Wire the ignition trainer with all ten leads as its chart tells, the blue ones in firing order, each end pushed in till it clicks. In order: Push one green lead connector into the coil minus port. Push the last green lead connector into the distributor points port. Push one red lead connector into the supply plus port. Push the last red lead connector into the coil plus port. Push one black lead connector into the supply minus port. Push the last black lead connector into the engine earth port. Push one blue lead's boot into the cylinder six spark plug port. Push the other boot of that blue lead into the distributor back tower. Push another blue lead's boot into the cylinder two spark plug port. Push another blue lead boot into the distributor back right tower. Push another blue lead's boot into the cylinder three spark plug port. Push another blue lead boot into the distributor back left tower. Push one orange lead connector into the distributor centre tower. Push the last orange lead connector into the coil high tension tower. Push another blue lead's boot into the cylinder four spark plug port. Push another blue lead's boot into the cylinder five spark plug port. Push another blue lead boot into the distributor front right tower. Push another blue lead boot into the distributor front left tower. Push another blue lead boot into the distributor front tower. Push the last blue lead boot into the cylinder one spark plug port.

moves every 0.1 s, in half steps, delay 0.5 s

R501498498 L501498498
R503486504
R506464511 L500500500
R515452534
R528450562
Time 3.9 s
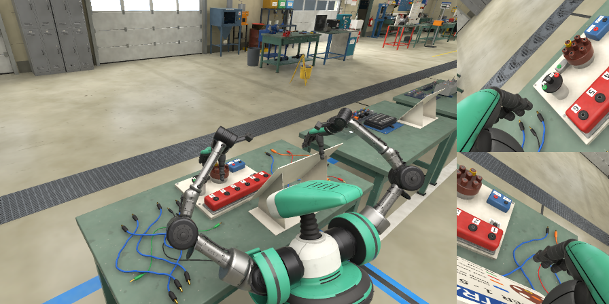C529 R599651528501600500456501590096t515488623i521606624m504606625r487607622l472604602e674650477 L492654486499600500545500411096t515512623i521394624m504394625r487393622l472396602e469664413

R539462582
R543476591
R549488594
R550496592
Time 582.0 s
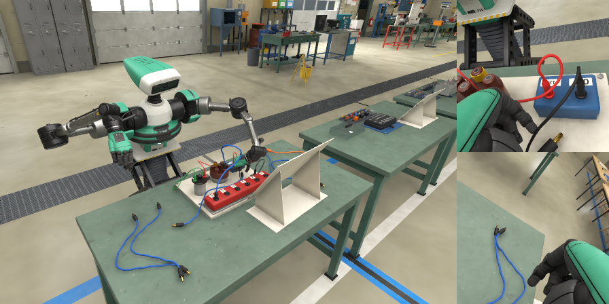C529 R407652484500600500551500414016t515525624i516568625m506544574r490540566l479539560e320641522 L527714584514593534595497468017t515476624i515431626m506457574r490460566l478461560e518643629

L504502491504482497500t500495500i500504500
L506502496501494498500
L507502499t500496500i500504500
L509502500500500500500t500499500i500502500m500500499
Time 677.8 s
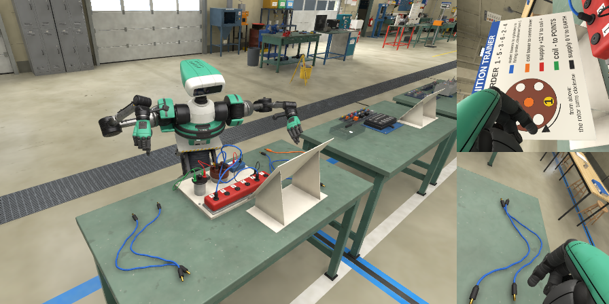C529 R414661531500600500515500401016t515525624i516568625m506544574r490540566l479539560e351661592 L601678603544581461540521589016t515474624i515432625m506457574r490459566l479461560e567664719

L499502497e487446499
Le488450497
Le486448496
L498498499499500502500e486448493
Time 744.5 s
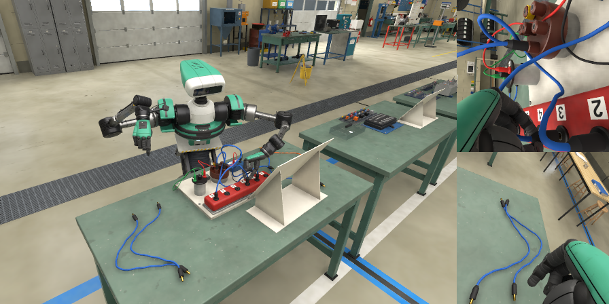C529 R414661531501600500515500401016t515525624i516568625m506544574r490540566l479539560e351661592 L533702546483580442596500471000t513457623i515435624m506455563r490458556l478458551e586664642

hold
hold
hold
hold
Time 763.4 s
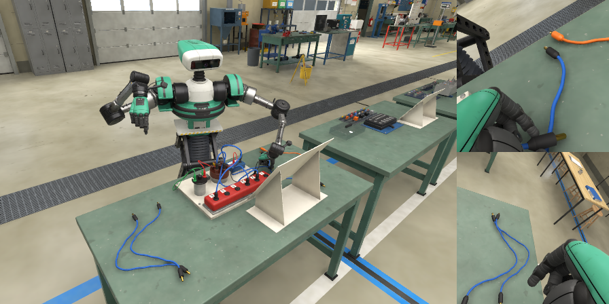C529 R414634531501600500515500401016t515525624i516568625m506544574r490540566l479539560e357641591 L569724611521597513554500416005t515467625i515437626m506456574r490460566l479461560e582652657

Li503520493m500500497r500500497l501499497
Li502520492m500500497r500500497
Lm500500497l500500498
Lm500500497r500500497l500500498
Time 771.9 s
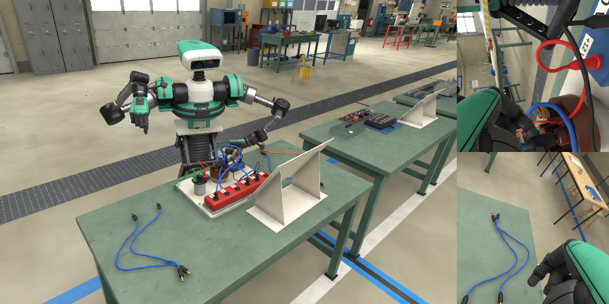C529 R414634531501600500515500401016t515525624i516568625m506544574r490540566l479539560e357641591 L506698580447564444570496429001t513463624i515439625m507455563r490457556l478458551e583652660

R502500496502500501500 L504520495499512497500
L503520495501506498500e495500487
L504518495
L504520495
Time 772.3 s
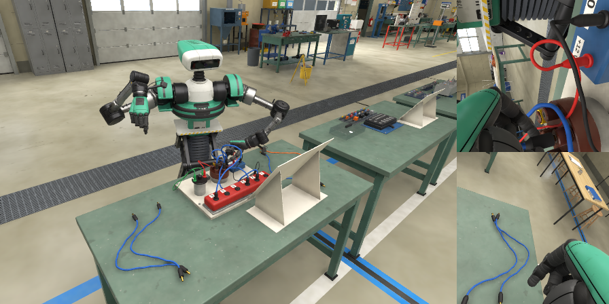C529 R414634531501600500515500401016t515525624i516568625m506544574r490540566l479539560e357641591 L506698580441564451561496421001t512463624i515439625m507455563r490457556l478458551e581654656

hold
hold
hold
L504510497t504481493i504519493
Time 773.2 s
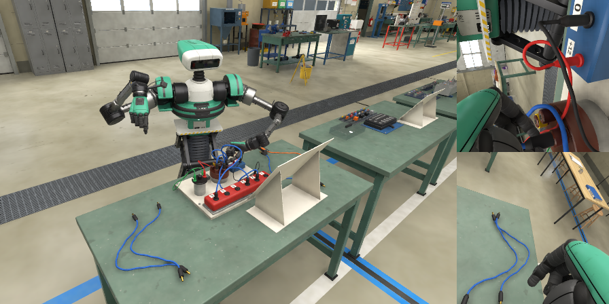C529 R414634531501600500515500401016t515525624i516568625m506544574r490540566l479539560e357641591 L506699580437564455555496417001t512463624i515439625m507455563r490457556l478458551e581654653

Lt501508500i500495499m500500502r500502504l501502502
L500498500t502505500i500498499r500501504l500501503
L503496504t502508500i500494499m500501507r500503504l501502505
L505494504t502507500i500495500m500500506r500501505
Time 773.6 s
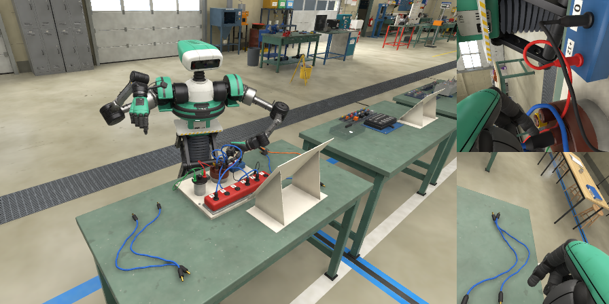C529 R414634531501600501515500401016t515525624i516568625m506544574r490540566l479539560e357641591 L507699579438564455555496417005t512465624i515435626m507455563r490457556l478458551e581654653

L506494507i500497500r500501505l500500503
L506492507m500500505r500500504l500500502
L507492508l500500502
L508492506r500500502
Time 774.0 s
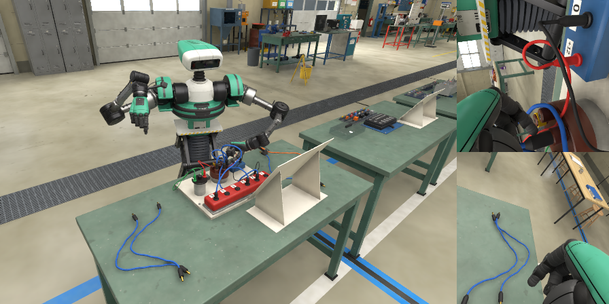C529 R414634531501600501515500401016t515525624i516568625m506544574r490540566l479539560e357641591 L507699579438564455555495417013t513471624i515432625m507455565r490458559l478459554e581654654

L508494506
L506494507
L506494507l501501501
L506492507t500503500i500498500
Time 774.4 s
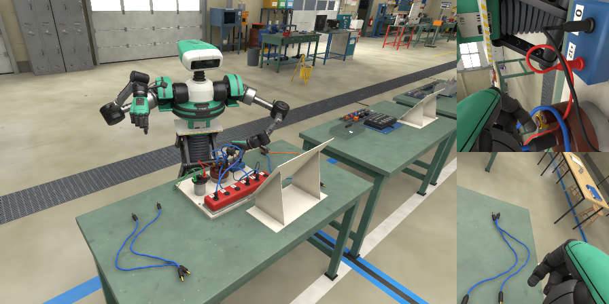C529 R414634531501600501515500401016t515525624i516568625m506544574r490540566l479539560e357641591 L508698581438564455555495417021t515477624i515428625m507456572r490460564l478460558e582653655

L506492507t500508500i500492500
L506492507t500514500i500487500
L505492509t500515500i500485500
L503492508
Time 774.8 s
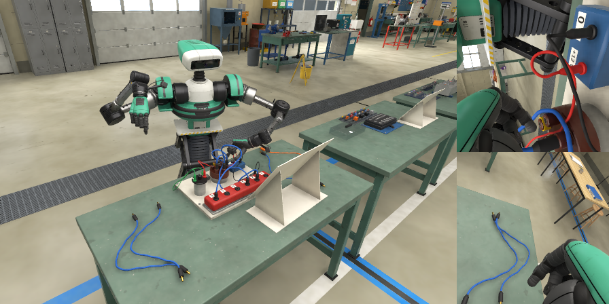C529 R414634531501600501515500401016t515525624i516568625m506544574r490540566l479539560e357641591 L510696582438564455555495417021t515478624i515428625m507456574r490460566l478460559e582652657

L503492508
L503492508
L503492508
L503492508
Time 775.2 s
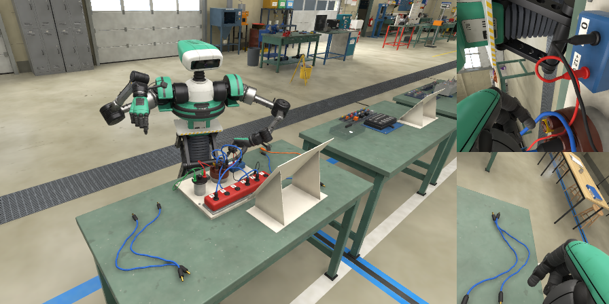C529 R414634531501600501515500401016t515525624i516568625m506544574r490540566l479539560e357641591 L511695583438564455555495417036t515488624i515418625m507456574r490460566l479461560e583651659

L506492507
L506492507
L503492508
L503492508
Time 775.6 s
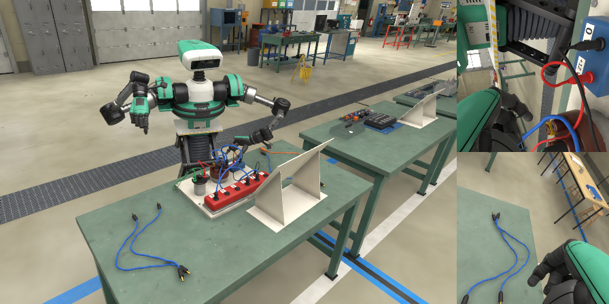C529 R414634531501600501515500401016t515525624i516568625m506544574r490540566l479539560e357641591 L512693585438564455555496417047t515495624i515411625m507456574r490460566l479461560e584650661

L503492508
L503492508
L503492508
L505492509
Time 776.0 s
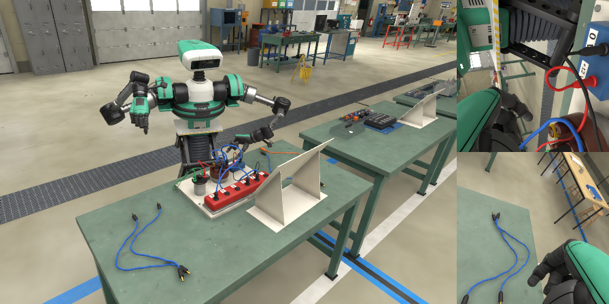C529 R414634531501600501515500401016t515525624i516568625m506544574r490540566l479539560e357641591 L513691587438564455556496417047t515496624i515411625m507456574r490460566l479461560e585648662

L505492509
L503492508
L503492508
L501490507
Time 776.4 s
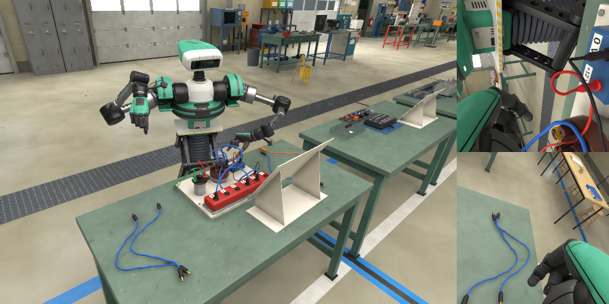C529 R414634531501600501515500401016t515525624i516568625m506544574r490540566l479539560e357641591 L513690588438564455556496417047t515496624i515411625m507456574r490460566l479461560e585648664

L501490507
L502490505
L502490505
L501490507
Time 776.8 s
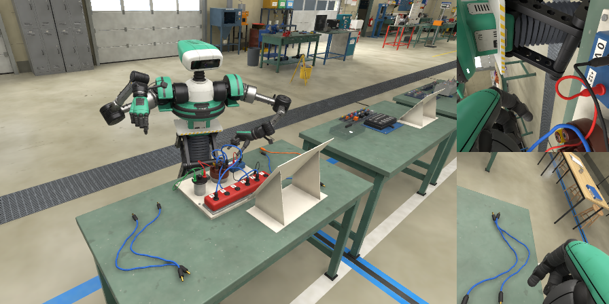C529 R414634531501600501515500401016t515525624i516568625m506544574r490540566l479539560e357641591 L514688590438564455556496417047t515496624i515411625m507456574r490460566l479461560e586646666

L501490507
L499490506
L499490506
L502490505
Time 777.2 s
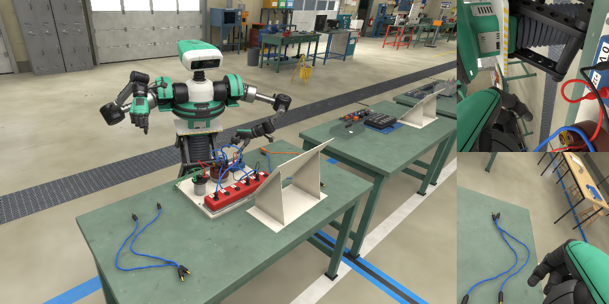C529 R414634531501600501515500401016t515525624i516568625m506544574r490540566l479539560e357641591 L514686591438564455556496417047t515496624i515411625m507456574r490460566l479461560e586645667

L502488505
L501488507
L501490507
L499490506
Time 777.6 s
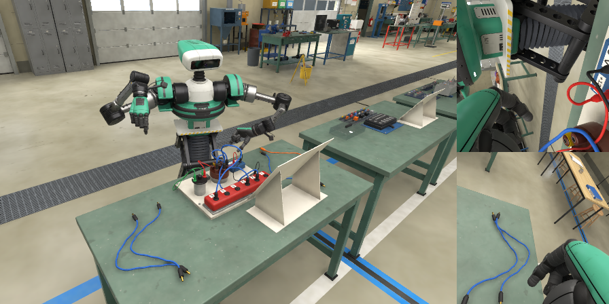C529 R414634531501600501515500401016t515525624i516568625m506544574r490540566l479539560e357641591 L514684593438564455556496417047t515496624i515411625m507456574r490460566l479461560e586644669

L499490506
L502490505
L502490505
L501490507
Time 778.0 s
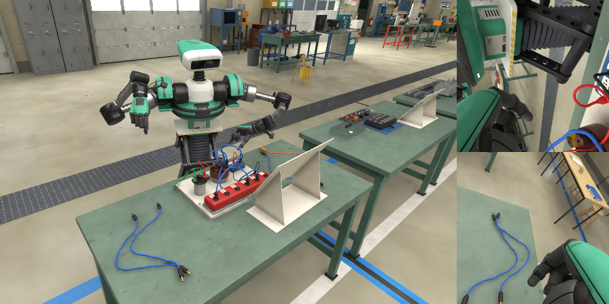C529 R414634531501600501515500401016t515525624i516568625m506544574r490540566l479539560e357641591 L515682594438564455556496417047t515496624i515411625m507456574r490460566l479461560e587643670

L501490507
L499490506
L500488504
L500488504501500498500
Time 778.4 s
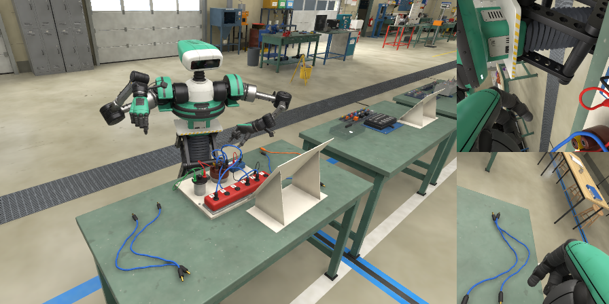C529 R414634531501600501515500401016t515525624i516568625m506544574r490540566l479539560e357641591 L515680595438564455556496417047t515496624i515411625m507456574r490460566l479461560e587642671

L500490504
L500490504
L500488504
L500488504
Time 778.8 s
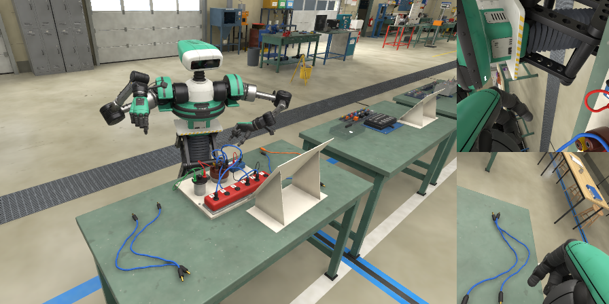C529 R414634531501600501515500401016t515525624i516568625m506544574r490540566l479539560e357641591 L515677597438564455556496417047t515496624i515411625m507456574r490460566l479461560e587641672

L500488504
L500490504
L500490504
L500488504
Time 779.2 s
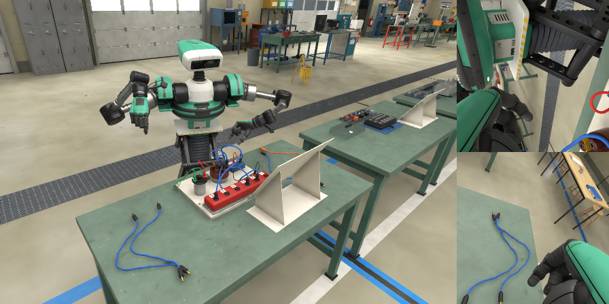C529 R414634531501600501515500401016t515525624i516568625m506544574r490540566l479539560e357641591 L515675597438565455556496417047t515496624i515411625m507456574r490460566l479461560e587640673

L500488504
L500488504
L500490504
L500490504
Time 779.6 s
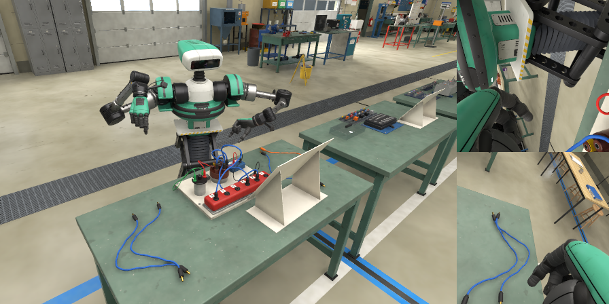C529 R414634531501600501515500401016t515525624i516568625m506544574r490540566l479539560e357641591 L515673598438565455556496417047t515496624i515411625m507456574r490460566l479461560e587639674

L500488504
L500488504
L501488503
L501490503
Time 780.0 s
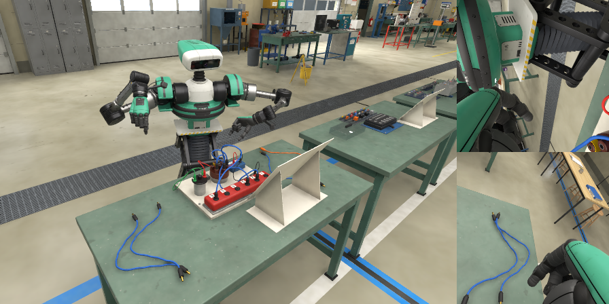C529 R414634531501600501515500401016t515525624i516568625m506544574r490540566l479539560e357641591 L515670599438565455556496417047t515496624i515411625m507456574r490460566l479461560e587638675

hold
hold
hold
L503506499507500490500t500503500i500497500
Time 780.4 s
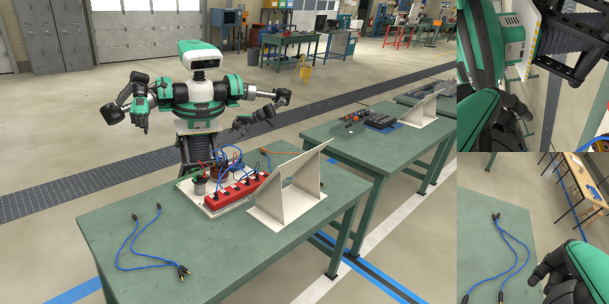C529 R414634531501600501515500401016t515525624i516568625m506544574r490540566l479539560e357641591 L515668600438565455556496417047t515496624i515411625m507456574r490460566l479461560e587638675

L504512500514500480500t500508500i500492500e499502473
R500500500 L503512499518500475500t500513500i500487500e499502464
L504512500519500474500t500513499i500487499
L504514500519500474500
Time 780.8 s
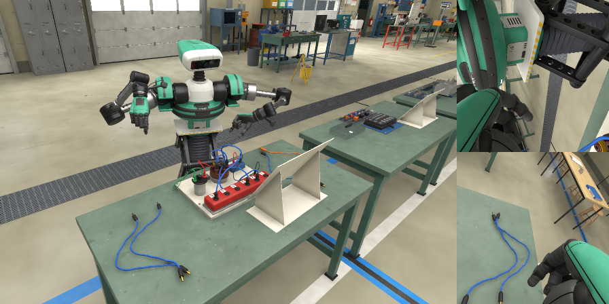C529 R414634531501600501515500401016t515525624i516568625m506544574r490540566l479539560e357641591 L515667600438565455556496417047t515496624i515411625m507456574r490460566l479461560e588637676

L504514500518500475500
L503514499518500475500
L503516499519500474500
L503516499517500473500
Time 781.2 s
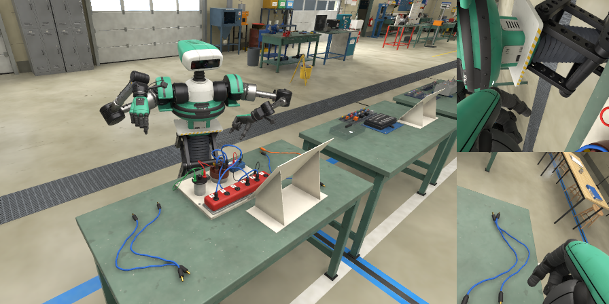C529 R414635531501600501515500401016t515525624i516568625m506544574r490540566l479539560e357641591 L517670601450579464555497416067t515508624i515397625m507456574r490460566l479461560e587638669

L503514499516500475500
L503514499518500475500
L504514500517500477500
L502510501511500485500
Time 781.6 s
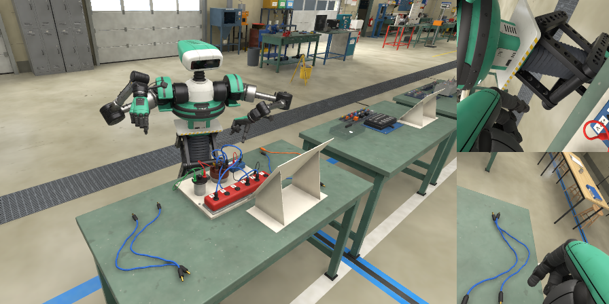C529 R414634531500600500515500401016t515525624i516568625m506544574r490540566l479539560e357641591 L518674601466591476554498416071t515511623i515395624m507456574r490460566l479461560e586640660

hold
hold
hold
hold
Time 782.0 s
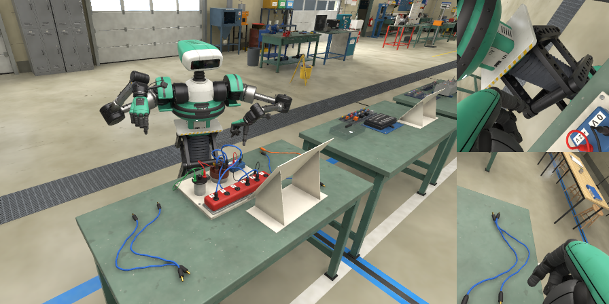C529 R414634531501600501515500401016t515525624i516568625m506544574r490540566l479539560e357641591 L520678601483598488554499416071t515512623i515395624m507456574r490460566l479461560e583641651

hold
hold
L500496500
L501492503
L501490503
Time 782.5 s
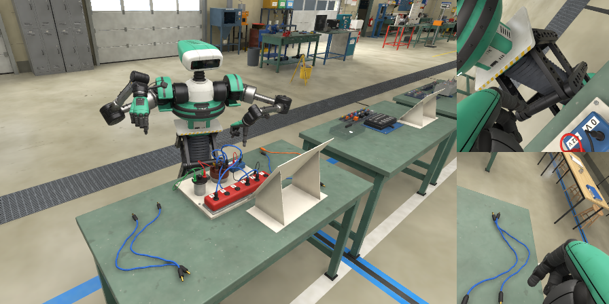C529 R414634531501600501515500401016t515525624i516568625m506544574r490540566l479539560e357641591 L520678601486598490554499416071t515512623i515395624m507456574r490460566l479461560e583641650

L502488501
L502488501
L502488501
L502488501
L502488501
L501488503
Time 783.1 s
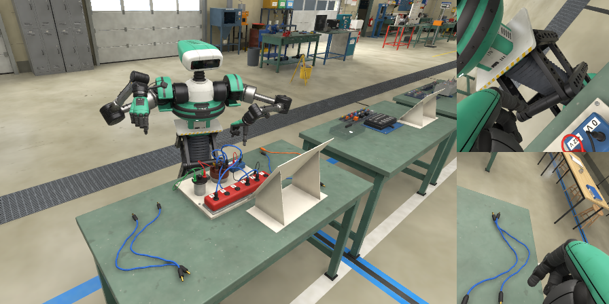C529 R414634531501600501515500401016t515525624i516568625m506544574r490540566l479539560e357641591 L520677602486598490554499416071t515512623i515395624m507456574r490460566l479461560e583641650

L501488503
L502488501e502488501
L502488501
L502488501
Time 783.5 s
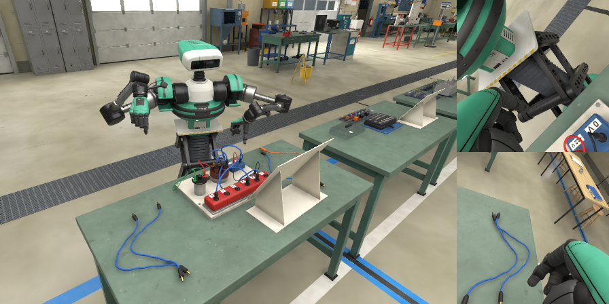C529 R414634531501600501515500401016t515525624i516568625m506544574r490540566l479539560e357641591 L520674602486598490554499416071t515512623i515395624m507456574r490460566l479461560e583640650

L501490503
L502490501
L502488501
L502488501
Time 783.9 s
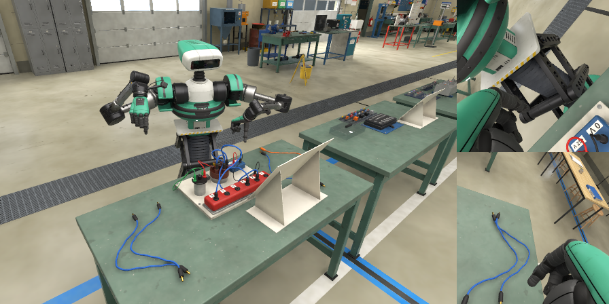C529 R414634531501600501515500401016t515525624i516568625m506544574r490540566l479539560e357641591 L521672602486598490554499416071t515512623i515395624m507456574r490460566l479461560e583638650

L501488503
L503488504
L504488502
L502488501
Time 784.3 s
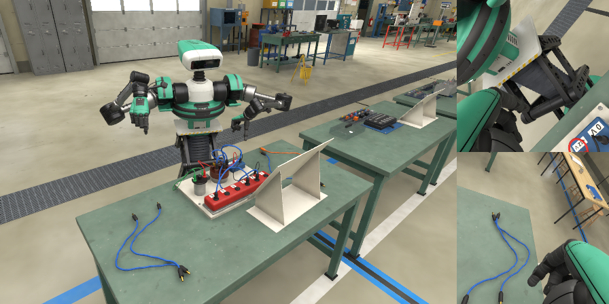C529 R414634531501600501515500401016t515525624i516568625m506544574r490540566l479539560e357641591 L521669602486598490554499416071t515512623i515395624m507456574r490460566l479461560e583638650

L500488500
L502488501
L502488501
L501488503
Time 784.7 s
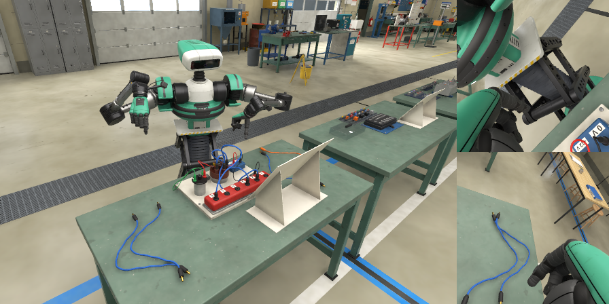C529 R414634531501600501515500401016t515525624i516568625m506544574r490540566l479539560e357641591 L521667603486598490554499416071t515512623i515395624m507456574r490460566l479461560e584637650

L501488503
L502488501
L502488501
L502490501
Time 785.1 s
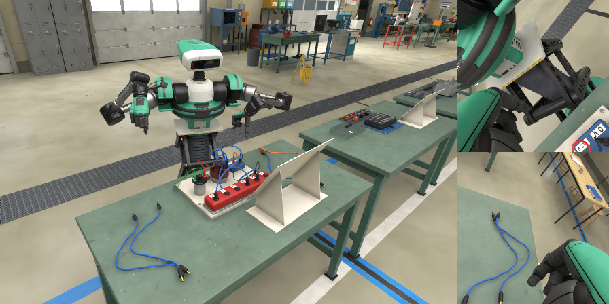C529 R414634531501600501515500401016t515525624i516568625m506544574r490540566l479539560e357641591 L522664603486598490554499416071t515512623i515395624m507456574r490460566l479461560e583636650

L502490501
L501488503
L501488503
L502488501
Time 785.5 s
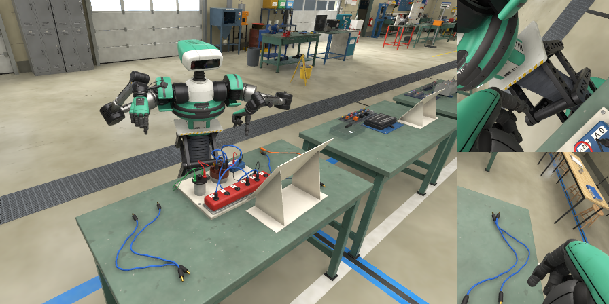C529 R414634531501600501515500401016t515525624i516568625m506544574r490540566l479539560e357641591 L522662603486598490554500416071t515512623i515395624m507456574r490460566l479461560e583635650

L502488501
L502488501
L502488501
L502488501
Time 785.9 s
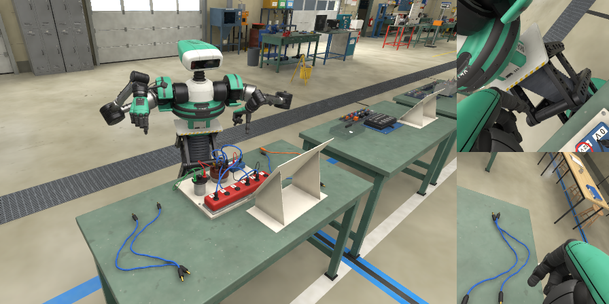C529 R414634531501600501515500401016t515525624i516568625m506544574r490540566l479539560e357641591 L522660603486598490554499416071t515512623i515395624m507456574r490460566l479461560e584635650

L501488503
L501488503
L502488501
L502488501
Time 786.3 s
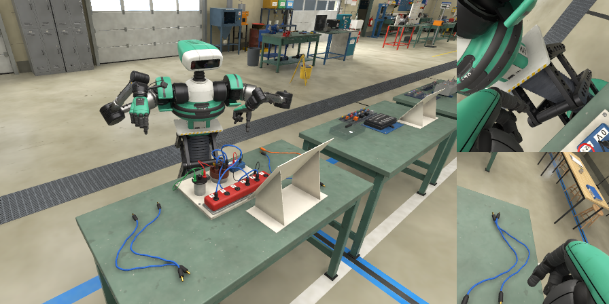C529 R414634531501600501515500401016t515525624i516568625m506544574r490540566l479539560e357641591 L523657603486598490554499416071t515512623i515395624m507456574r490460566l479461560e583634650

L502488501
L502488501
L501488503
L501490503
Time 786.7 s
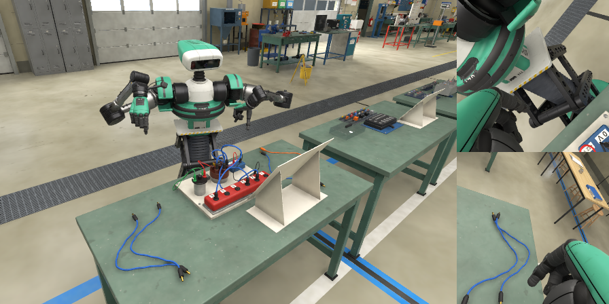C529 R414634531501600501515500401016t515525624i516568625m506544574r490540566l479539560e357641591 L523655604486598490554500416071t515512623i515395624m507456574r490460566l479461560e583633649

L501490503
L502488501
L502488501
L502490501
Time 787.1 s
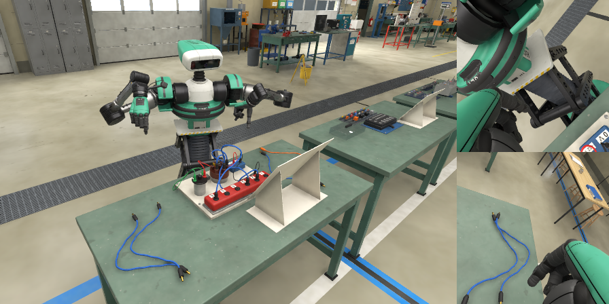C529 R414634531501600501515500401016t515525624i516568625m506544574r490540566l479539560e357641591 L523652604486598490554500416071t515512623i515395624m507456574r490460566l479461560e583633649

L502494501
hold
hold
L502500501500490500500t500497501i500504501
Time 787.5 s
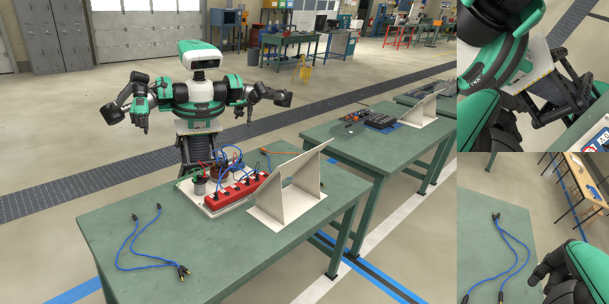C529 R414634531501600501515500401016t515525624i516568625m506544574r490540566l479539560e357641591 L524650604486598490554500416071t515512623i515395624m507456574r490460566l479461560e583632649

L504500500502476501500t500492501i500509501e509492524
L511500496504462502500t500489501i500512501
L516498494504452502500t500487500i500510500
L519498491504448502500t500489500i500511500
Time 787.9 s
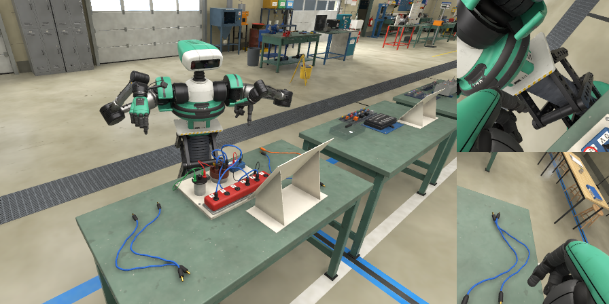C529 R414634531501600501515500401016t515525624i516568625m506544574r490540566l479539560e357641591 L524649604486598490554500416071t515512623i515395624m507456574r490460566l479461560e583632649

L522500491504448502500t500489500i500511500
L525500490503448504500t500487500i500511500
L527500489503448504500t500488500i500511500
L527500489504448502500t500490500i500512500
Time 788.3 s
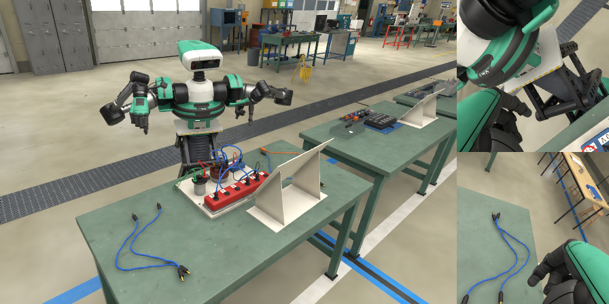C529 R414635531501600501515500401016t515525624i516568625m506544574r490540566l479539560e357641591 L525649604487599489567501426059t515504625i515405626m507456574r490460566l479461560e585631653

L527500489504448502500t500491500i500507500
L526500488503450504500t500492500i500506500
L526500488503450504500t501498499i501506499
L526500488504448502500t501486496i502519495m500500498r500500498l500499498
